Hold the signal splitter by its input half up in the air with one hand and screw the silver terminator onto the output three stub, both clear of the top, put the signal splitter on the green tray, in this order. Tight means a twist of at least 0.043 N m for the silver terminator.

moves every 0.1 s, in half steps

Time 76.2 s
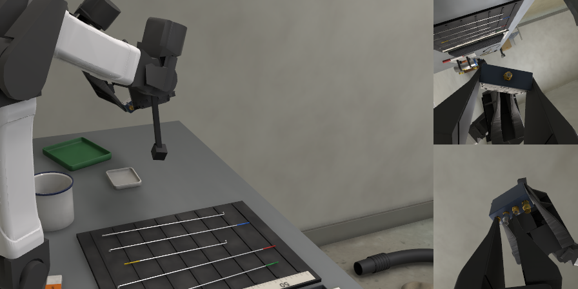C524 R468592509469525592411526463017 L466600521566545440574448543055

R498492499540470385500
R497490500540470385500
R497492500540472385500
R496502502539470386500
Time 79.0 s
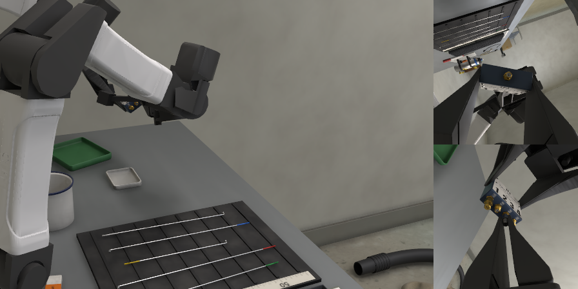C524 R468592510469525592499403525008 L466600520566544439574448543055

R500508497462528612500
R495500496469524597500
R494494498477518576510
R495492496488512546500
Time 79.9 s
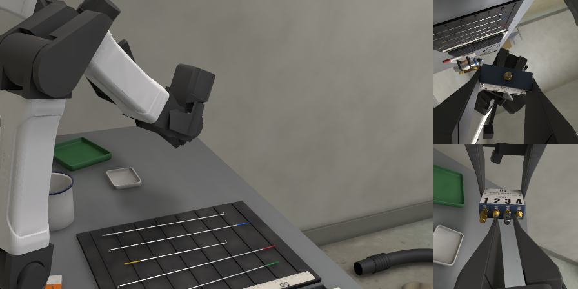C524 R468593509469525592559429539018 L466600521566545440574448543055

R504498501517486448500
R504486501528478418500
R503478500536472397500
R501482498540470389500
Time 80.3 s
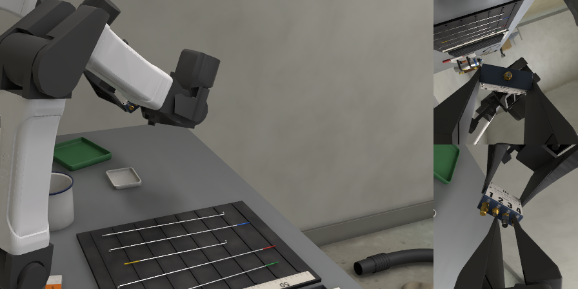C524 R468592510469525592506404528018 L466600521566545440574448543055

R498486499539470386500
R498482499539472386500
R497478500540470385500
R496484499539470386500
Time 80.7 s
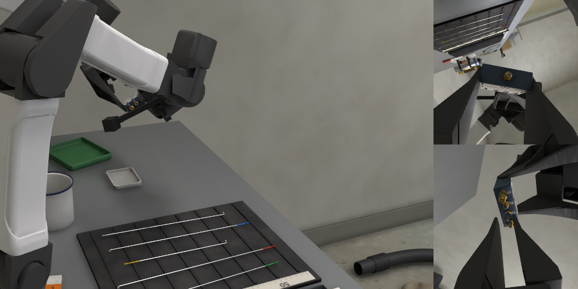C524 R468592509469525592437422500018 L466600521566545440574448543055

R495494496538470388500
R495496496539470386500
R495496496538470385500
R497496498539470384500
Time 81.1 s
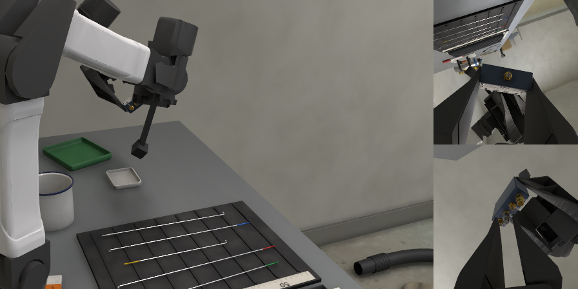C524 R468592509469525592405487471018 L466600521566545440574448543055

R498492499540470385500
R498494499540470385500
R497492500540470385500
R497492500540470385500
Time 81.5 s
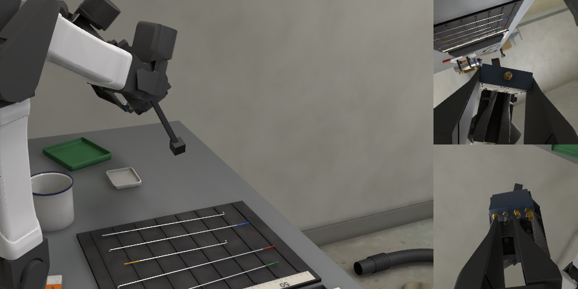C524 R468592509469525592431560460018 L466600521566545440574448543055

R497494500540470385500
R497502500538472388500
R498510503536472391497
R499508502531474403500
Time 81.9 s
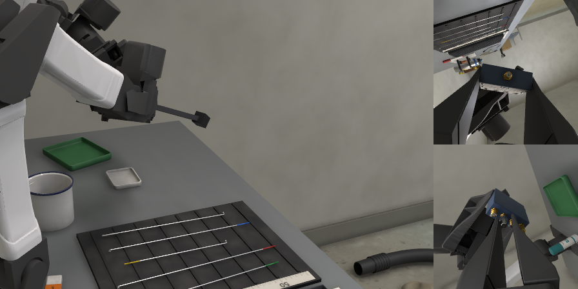C524 R468593510469525592496596473015 L466600521566545440574448543055

R500504500525478421497
R498508499514486455500
R498508499505494484497
R497496500495504519500
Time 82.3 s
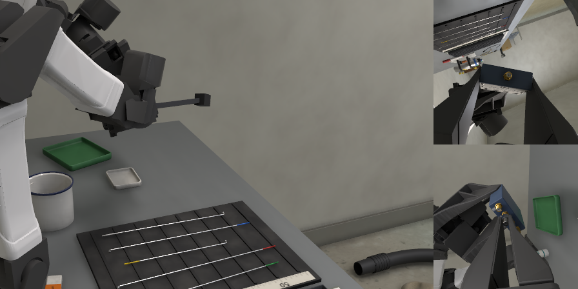C524 R468592510469525592523596482008 L466600521566545440574448543055

R496484502486512547497
R499482502475522579500
R500484500469528600500
R503492500463532610500
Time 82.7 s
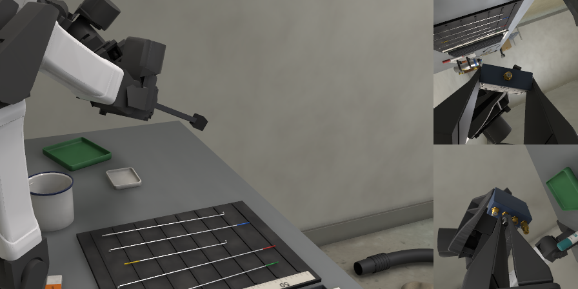C524 R468592510469525592469589466007 L466600521566545440574448543055

R503500500461532614500
R502502501461530614500
R504502501462530615500
R504502501462530615500
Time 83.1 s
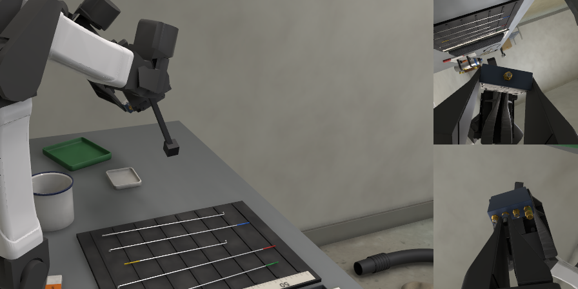C524 R468592510469524592414533462007 L466600520566544439574448543055

R504502501461530614500
R504502501461530614500
R504500501460530615500
R504498501461530614500
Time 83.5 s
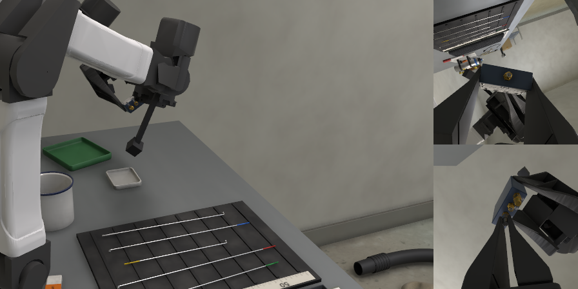C524 R468592510469524592411459481007 L466600520566544439574448543055

R505498504464530613500
R504502501462530615500
R501508498461530616500
R501510498461530614500
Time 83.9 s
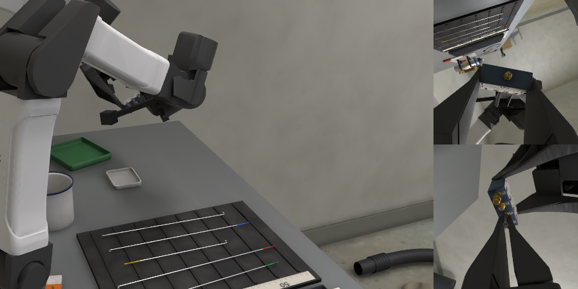C524 R468592510469524592463408512007 L466600521566544439574448543055

R501510498461530614500
R501510498461530614500
R500508497462530612500
R497500498469526597500
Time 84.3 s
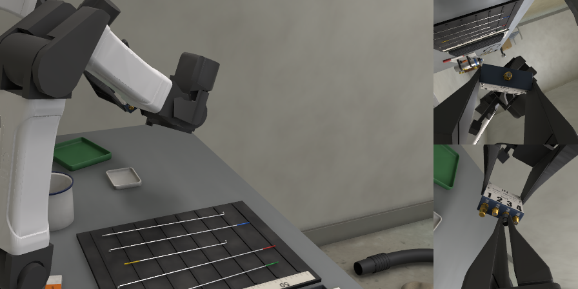C524 R468592509469525592535413535007 L466600521566544439574448543055

R496494499476520577510
R497492498486512545500
R497492498495506519500
hold
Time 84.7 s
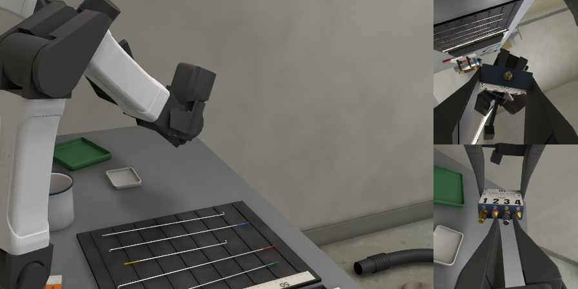C524 R468592510469525592559430539017 L466600521566545440574448543055

hold
hold
R500496500509494474500
R504500501516486449500
R502490501528478418500
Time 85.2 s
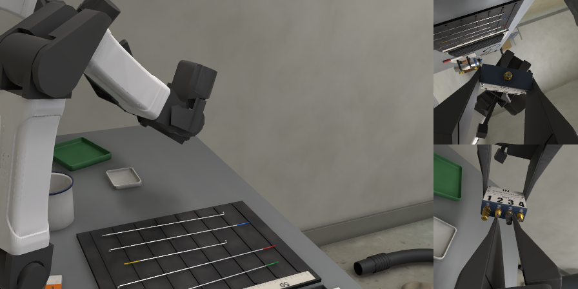C524 R468593509469525592541417537017 L466600521566545440574448543055

R502478501538472398500
R500484500540470389500
R497488500538470388500
R497486500540472385500
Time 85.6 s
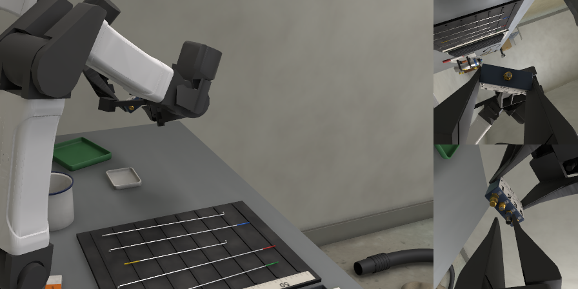C524 R468593509469525592471406516017 L466600521566545440574448543055

R496480502542470383500
R494486498540468385500
R495494496538468385500
R497494498539470386500
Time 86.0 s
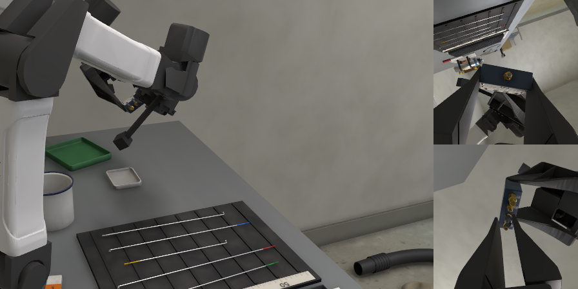C524 R468592509468525591415450484017 L466600521566545440574448543055

R497492498539470386500
R497492498540470385500
R497492500542472383500
R497494500542472383500
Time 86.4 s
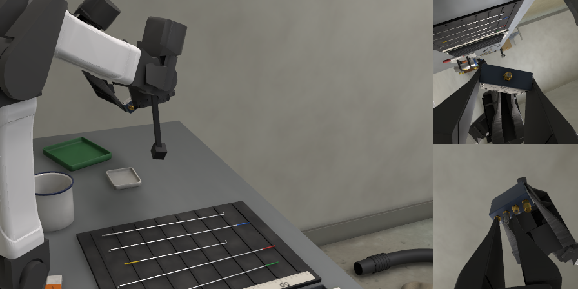C524 R468592510469524592411526463017 L466600521566545440574448543055

R497494500540470385500
R498492499540470385500
R498494499540470385500
R497502500538470385500
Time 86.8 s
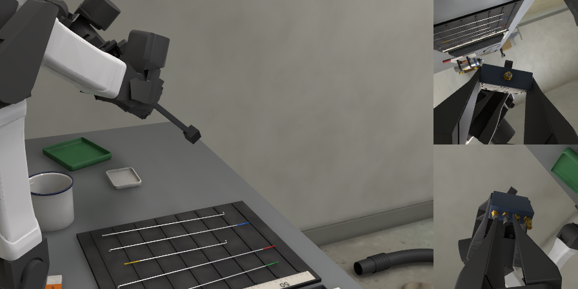C524 R468592510468525592462585464017 L466600521566545440574448543055

R498510503534470390497
R499508502531474403500
R500506500527480422497
R500510500514488455500
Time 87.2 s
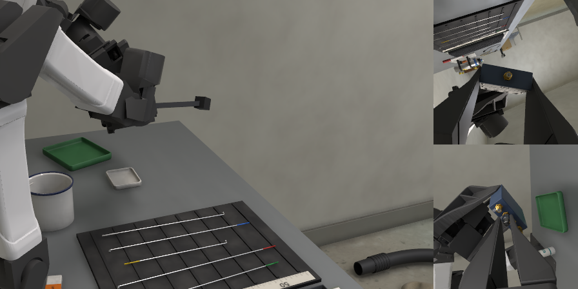C524 R468592510469525592521596481011 L466600521566545440574448543055

R500510500504494485497
R499498502495504519500
R496484502488512549500
R499482502476522580500
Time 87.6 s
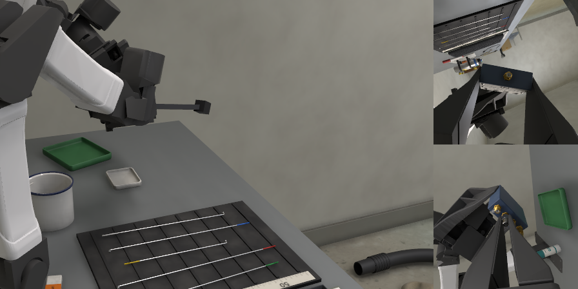C524 R467592510468524592504597476008 L466600521566545440574448543055

R500484500467528598497
R503492500462530609500
R504500498461530614500
R503502500460530615500
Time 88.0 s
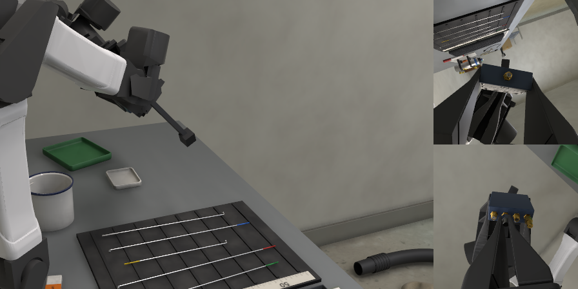C524 R468592510468525592437567460007 L466600520566544439574448543055

R504502501460532615500
R504502501460532615500
R504502501460532615500
R506502499460530615500
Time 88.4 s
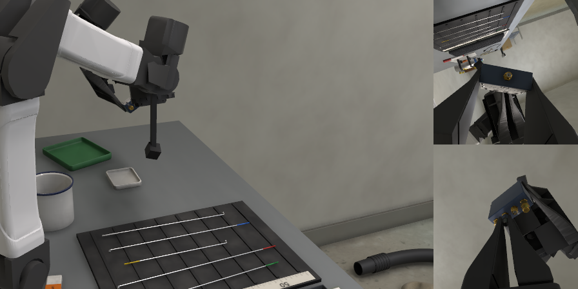C524 R468592510468525592405496468007 L466600520566544439574448543055

R506502499460530615500
R506500502464532613500
R506498502464532613500
R504504501462530615500
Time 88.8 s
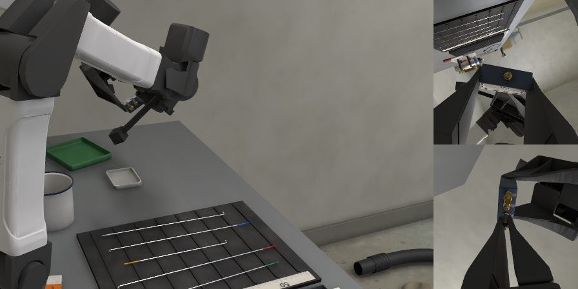C524 R468592510469524592431428495007 L466600520566544439574448543055

R501510498458530617500
R500512497460530615500
R501510496460530615500
R501510496461530616500
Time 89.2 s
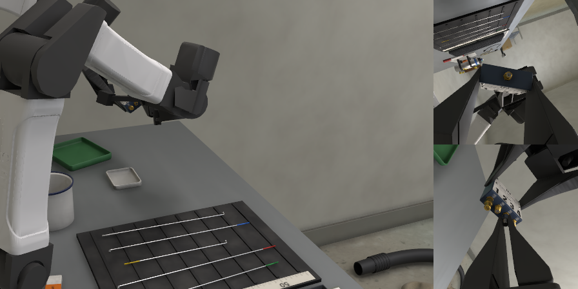C524 R468592510469525592499403526007 L466600520566544439574448543055

R500508497462528612500
R497502498469524597500
R495494496476518577510
R497492498486512547500
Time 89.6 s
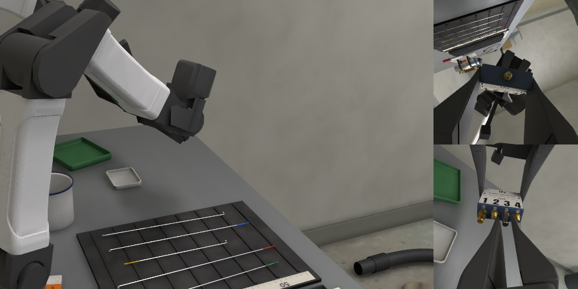C524 R468592510469525592556426539017 L466600521566545440574448543055

hold
hold
hold
hold
R501496498509492474500
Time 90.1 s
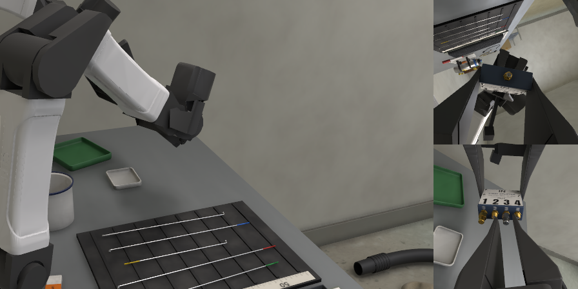C524 R468592510469525592559429539017 L466600521566545440574448543055

R506500499519484446500
R503488500532476416500
R504480501540472395500
R503486502542470383500
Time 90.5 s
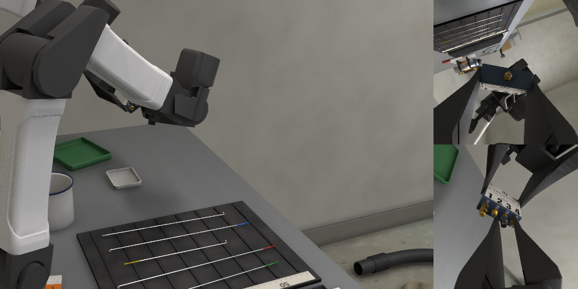C524 R468591510468524592505404526017 L466600521566545440574448543055

R499490502540470382500
R500488500541472380500
R496484502542470379500
R494486501542468379500
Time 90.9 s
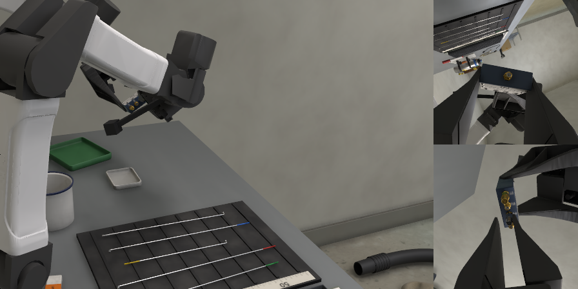C524 R468593510469525592434425497017 L466600521566545440574448543055

R493492500540468382493
R497490500536474397500
R497490500530480418493
R498494499518488451496
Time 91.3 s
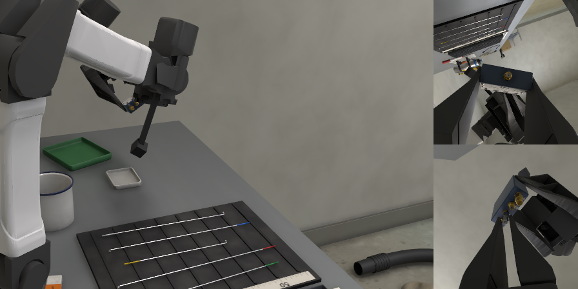C524 R468592510469524592406480473006 L466600521566545440574448543055

R498498499506496482500
R502498501495506519497
R505500504484514551500
R504500505474520583500
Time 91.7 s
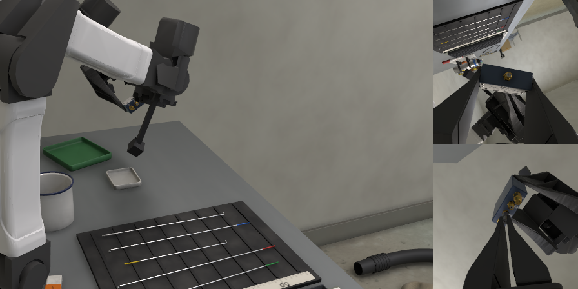C524 R468592510469524592409464479005 L466600521566545440574448543055

R502500504466524607500
R500506503460528618500
R497512500458530621500
R498512499458530621500
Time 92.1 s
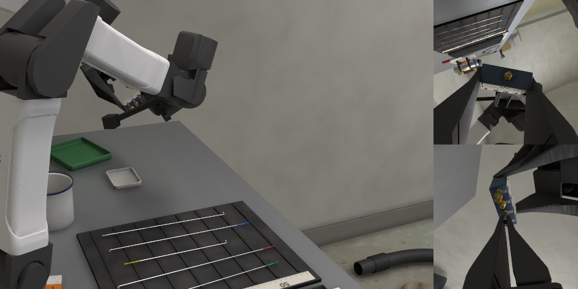C524 R469592510469524592457410509005 L466600521566545440574448543055

R498512499458530621500
R498510499458530621500
R496508499458530621500
R493500500465526604500
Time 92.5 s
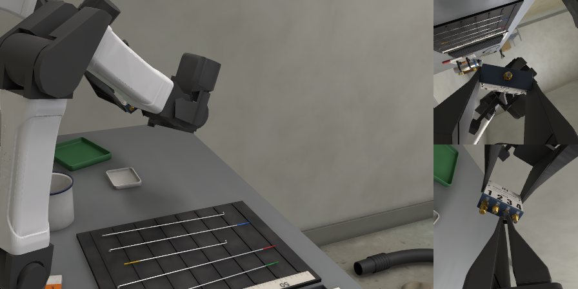C524 R468592510469524592532412534005 L466600521566545440574448543055

R493494500474520583512
R493492500485512552500
hold
R494490498
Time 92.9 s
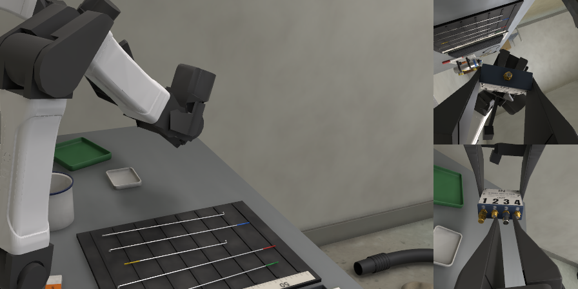C524 R468592510468524592559429539017 L466600521566545440574448543055

hold
hold
R498496499508494476500
R504502498517486452500
R504500501527478425500
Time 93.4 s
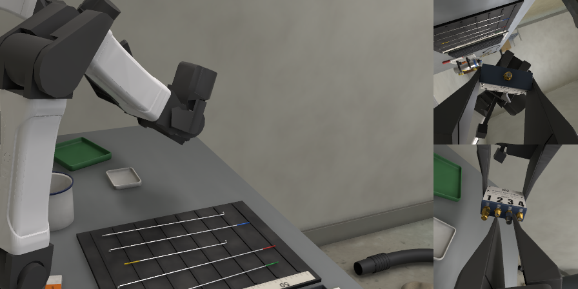C524 R468593509468524592542417537017 L465600521566545440574448543055

R502496504532474409500
R502492504536474397500
R499488502537474392500
R499486502537474392500
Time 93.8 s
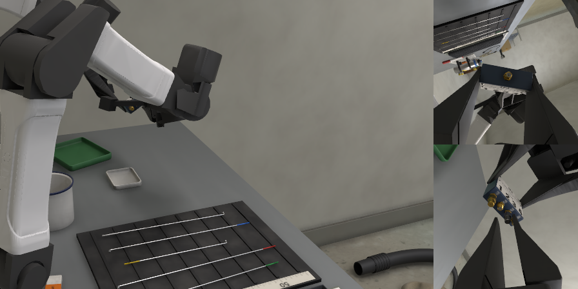C524 R468593510468524592476404517017 L465600521566545440574448543055

R496482502539474394493
R495478504535476406500
R498482503528482423496
R500486503517490455500
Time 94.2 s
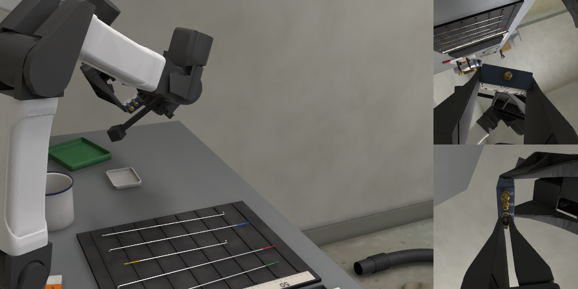C524 R468592510468523592429430492008 L465600521566545440574448543055

R500486503509496482497
R502490504496506515500
R505496504486512545500
R502504501474518576500
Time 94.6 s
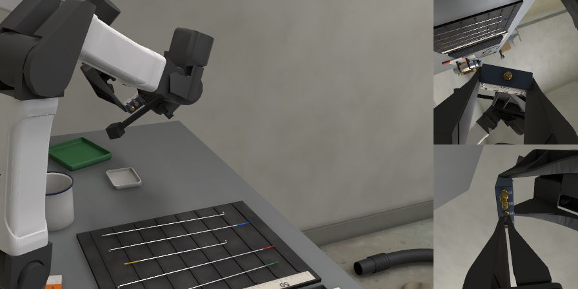C524 R468592510469523592439421499006 L466600521566545441574448543055

R497510500466522597497
R497512500463526608500
R497512500462526609500
R496512499462526609500
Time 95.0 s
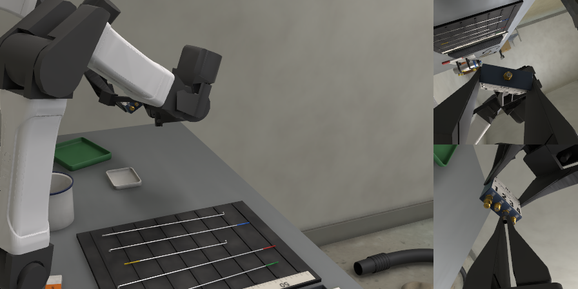C524 R469592510469524592501403525005 L466600521566545441574448543055

R496510499463526608500
R493502500468522594500
R493494500476518575512
R492494501486510545500
